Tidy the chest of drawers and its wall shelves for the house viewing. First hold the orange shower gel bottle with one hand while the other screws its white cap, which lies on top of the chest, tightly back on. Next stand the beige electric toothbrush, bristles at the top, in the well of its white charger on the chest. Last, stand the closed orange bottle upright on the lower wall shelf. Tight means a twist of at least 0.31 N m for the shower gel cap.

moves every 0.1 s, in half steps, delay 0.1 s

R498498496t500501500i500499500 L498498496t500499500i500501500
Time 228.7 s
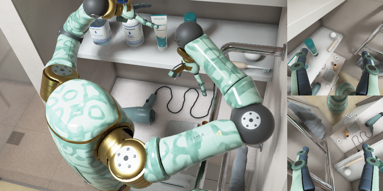C552 R505693405500600500435500576083t500451596i500549597e533666350 L480674456586548520522503402083t500550596i500451597e407700471

R494496501499498498500t500505500i500495500 L498500496498500501500t500490500i500512500
R487494506496496495500e491484519 L498502496496498500500t500488500i500512500
R476490515491494491500t500504500i500496500e484472536 L497506499491494500500t500489500i500511500
R465484525489492485500t500503500i500499500 L496510500485492500500t500492500i500509500
R451480533485490483500t500513502i500480502 L494514501478490501500t500494500i500504500
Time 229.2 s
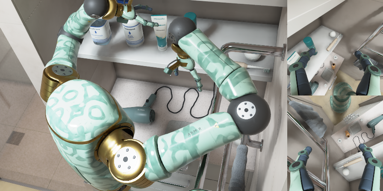C552 R500691408506600494432508573076t500457597i500543597e529661358 L480676457585549520525496403059t500536597i500465597e407701471

R441480540485488483500t500502500i500498500 L495518503474486501500t500495500i500504500
R430484545488486483500t500514501i500476499 L495522503468482502500t500500501i500507500
R423490548491484484500t500495499i500507498 L496526502464480503500t500486499i500529493
R420500546499486489500 L496528500461478502500t500499499i500500499
R417510540509488496500t500492498 L496530500460476503500i500493500
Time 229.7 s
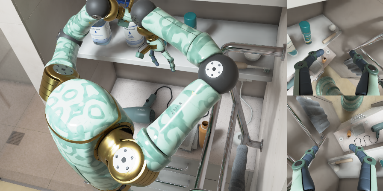C552 R482688421522597487426525562062t500461598i500535598e515654380 L479683458581557518541469414031t500525597i500483595e406704470

R420524532521490503500e460500543 L497530499460474503500
R422536527531492510500e476508529 L498530501460472505500t500502500
R424546522541494517500e489518520 L498530501460472505500
R427554518548496522500i500501500e499526518 L496530502462472504500
R426558516549498526500 L496530502462470504500i500499500
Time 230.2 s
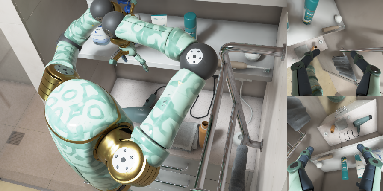C552 R462699430512598518421498561071t500459596i500541597e509657387 L478691460574566515561444444049t500531596i500470597e405708469

R425560514550498528500 L496530502463470506500
R425560514550498528500 L495530503463468506500
R426560516548498528500 L495528503463468506500
R432560520545502532500 L496530502465468505500
R440560523540506534500 L496530502466466507500
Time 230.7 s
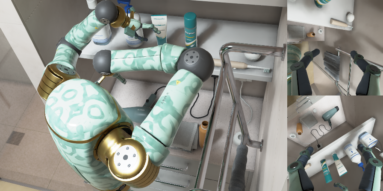C552 R442715437488581558427453550072t500459596i500542597e506668395 L476700461567574511575435485050t500531596i500470597e404711467

R452558529533510538500 L496530502466466507500
R463556535525514541500 L496530502468466506500e503520492
R474556540516518543500 L496530502468464508500e504516494
R485556544508522547500 L496530502468464508500e492502497
R494556549501526550500 L496530502470464507500e482496499
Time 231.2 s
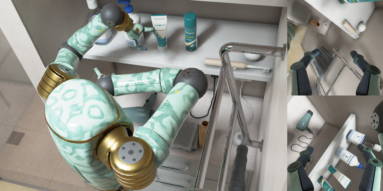C552 R433729446473561574454424546072t500459596i500542597e504689399 L476708463559580508577441525050t500531596i500470597e404715466

R502556552494528553500 L496530502470462507500
R509554553487528554500 L495530503471462509500
R515552552486528555500 L496530502471462509500
R523552545487530552500 L496530502474462510500
R529550535487532548500 L496530502474460510500e496500500
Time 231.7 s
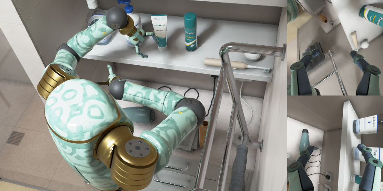C552 R434744461465552578508419558072t500459596i500542597e502714393 L474716465550586504565459564050t500531596i500470597e402716465

R539546524488536545500 L496530502474460510500e492494502
R548544513489540543500 L495530504476460511500
R557540500490542540500 L496530502476460511500
R567538489493546538500e495554445 L496530502478458510500
R577536480496550535500 L496530502479458512500
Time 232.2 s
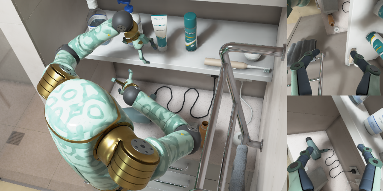C552 R447756466474547584558438553072t500459596i500542597e498731382 L473725466541591501538482591050t500531596i500470597e401717464

R584534472500552533500 L496530502479458512500e502500499
R586532467502552532500 L496530502479458512500e499494503
R584532468506552532500 L495530504482456513500
R585532470509552533500 L495530504482456513500
R587534469511550534500 L495530503483456512500
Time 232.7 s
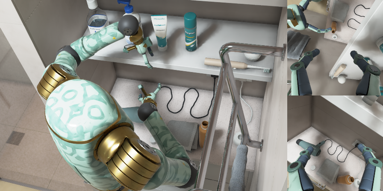C552 R472766459505541591593465511072t500459596i500542597e492747360 L472735468529596497496504600050t500531596i500470597e402719463

R586534467512548532500 L495534503486458513500
R582530467513544529500e460520461 L494542501487458515500
R574526470514538526500e469512475 L489552501489460514500
R570524475513530523500 L487562500491462515500
R562522476510524517500 L484574499493464514500
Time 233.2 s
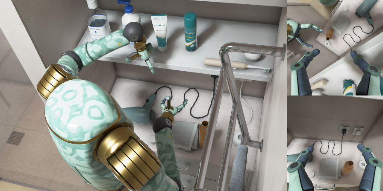C552 R492774452527535589596489475072t500459596i500542597e484752351 L470746470519598495462512592050t500531596i500470597e403722461

R556518479506518513500 L479584498498466514500
R550514479502512510500 L477594497500470513500
R544510482499506507500 L474602496501472513500
R536508483495502504500 L476600496501474513500
R531506486495500503500 L476590496503478512500
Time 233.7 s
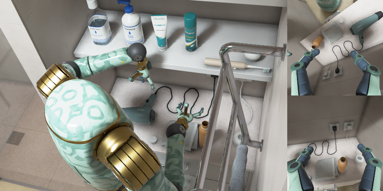C552 R506778447534536587593500463072t500459596i500542597e483752348 L464770470508600497436507576050t500531596i500470597e400729456

R525504488496500502500 L480574496502484510500
R519504489496500502500 L483560497503486507500
R512500492 L487546495503490505500
R508500494498498501500 L491530495502492504500
R504500494 L496516495
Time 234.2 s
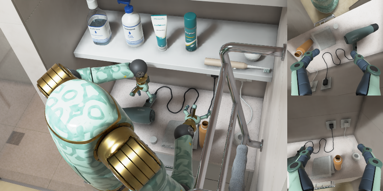C552 R512780445533540585593500464072t500459596i500542597e490750347 L460788470501600500425501566050t500531596i500470597e400734451

hold
hold
hold
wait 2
R499496494 L500496496
hold
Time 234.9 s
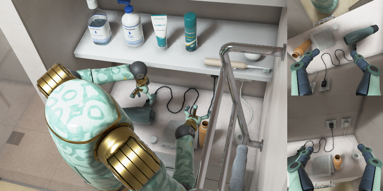C552 R512780445533540586593500464072t500459596i500542597e491750346 L459789470500600500425501566050t500531596i500470597e400735450

hold
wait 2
R500504496 L498504496
R500514496e486520502 L498512496e504518498
R499524498e478536504 L500522496e502530499
R497532499e478544504 L500530496e503538501
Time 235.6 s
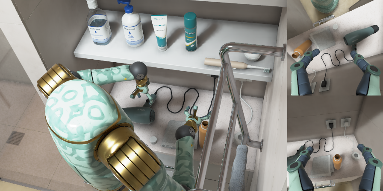C552 R512782445533540585593500464072t500459596i500542597e488754346 L459791469500600500425501566050t500531596i500470597e400738450

R498538496e478546506 L499538498e503540501
R500548496e477548506 L498548496e504544500
R500552496e479546507 L500552496e506546499
R499546498e485544507 L500546496e504544500
R501540497e491544504 L499540498e503542501
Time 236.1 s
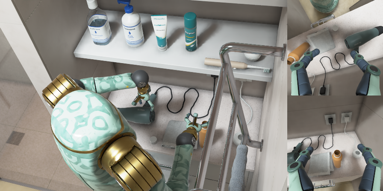C552 R512793445533540586593500464072t500459596i500542597e483764347 L459802469500600500425501566050t500531596i500470597e400747450

R498538496e491544504 L499538498e503542501
R500540496e491544504 L498540496e503542501
R500542496e493544503 L500542496e503542501
R500540496e495544504 L500540496e503542501
R499540498e494542505 L500540496e504544500
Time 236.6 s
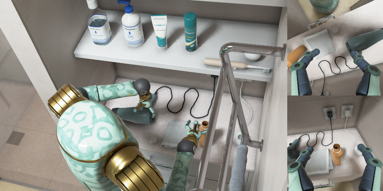C552 R512805445533540585593500464072t500459596i500542597e480776348 L459814469501600500425501566050t500531596i500470597e400758450

R499540498e494542505 L498538496e503542501
R498542496e494542505 L499540498e503542501
R500538496e495542503 L499540498e503542501
R500540496e495542504 L500540496e503542501
R499538498e495542504 L500538496e503542501
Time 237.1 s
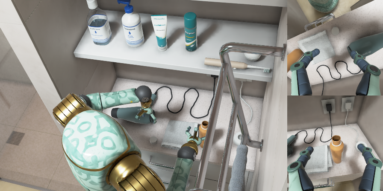C552 R512816445533540585593500464072t500459596i500542597e478787349 L459825469500600500425501566050t500531596i500470597e400769450

R499538498e494542505 L499538498e503542501
R501538497e494542505 L499538498e503542501
R500542496e494542505 L498542496e503542501
R500540496e495542503 L500540496e503542501
R498538496e494542505 L500538496e503542501
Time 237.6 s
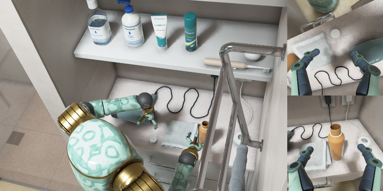C552 R512827445533540586593500464072t500459596i500542597e476798349 L459836469500600500425501566050t500531596i500470597e400780450

R499540498e494542505 L499538498e503542501
R499540498e492542506 L499540498e503542501
R500538496e491542504 L499538498e503542501
R500532496e491542504 L500532496e502540504
R499524498e491538504 L500524496e500534504
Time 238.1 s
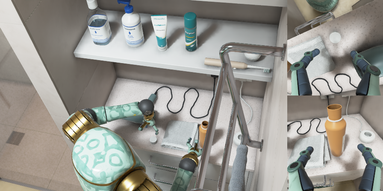C552 R512838445533540585593500464072t500459596i500542597e474810350 L459847469500600500425501566050t500531596i500470597e400792450

R499514498e490524507 L501514497e502522504
Re492508506
hold
hold
hold
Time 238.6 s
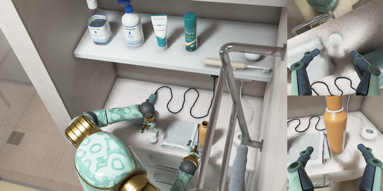C552 R512841445533540586593500464072t500459596i500542597e471815351 L459850469501600500425501566050t500531596i500470597e400796451

R504508505t500505500i500495500 L498512496t500499500i500501500
R508514514 L499528498t500489499i500517498
R512522525t500504501i500494501 L499544498t500496500i500504500
R516526535t500518500i500474498 L499552498t500485497i500521495
R519528542t500503501i500491501 L498554496t500503501i500495501
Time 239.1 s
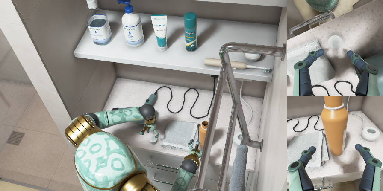C552 R513844448533540586593500464062t500463596i500537597e474814355 L459856469501600500425501566034t500524596i500479596e401798449

R520528544t500517497i500474494 L498548496t500505501
R517522536t500491499i500513499 L498534496
R511514528i500516500 L499520498
R507508519t500487500i500520501 L501508497
R505504511t500495500
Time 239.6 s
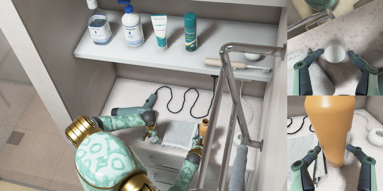C552 R518851459533540586593500464054t500466597i500531597e482809369 L459867469500600500425501566041t500527597i500474597e405801446

R503502503i500503500
hold
hold
hold
hold
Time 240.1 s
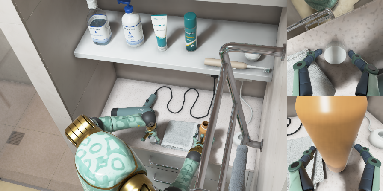C552 R519852461533540586593500464063t500463597i500537597e483808371 L459867469500600500425501566042t500527597i500474597e405801446

hold
hold
Rt500506500i500496500 Lt500495500i500505500
R499498498
L498498496t500495500i500505500
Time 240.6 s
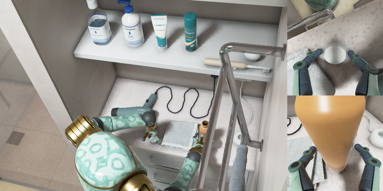C552 R519852461533540585593500464060t500464597i500536597e483808370 L459867469500600500425501566040t500526597i500475597e405801446

R499498498i500496500 Lt500494500i500505500
Ri500496500 Lt500494500i500505500
Rt500501500i500496500 Lt500492498i500512497
Rt500502500i500496500 Lt500478490i500533483
Rt500503500i500496500 Lt500467478i500544463
